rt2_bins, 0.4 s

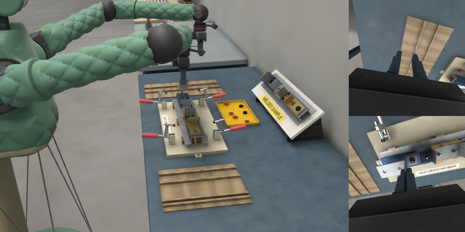R 718 161 160, 1 0 -100, -1 -100 0, 2. L 864 550 171, 0 -1 -100, 0 -100 1, 26. Base. Camera 519 -1413 748, 9 90 -43, 99 -11 -4

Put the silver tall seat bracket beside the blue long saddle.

0 129 130 113 126 129 128 254 128 127 129 128 128 128 194 128 128 128
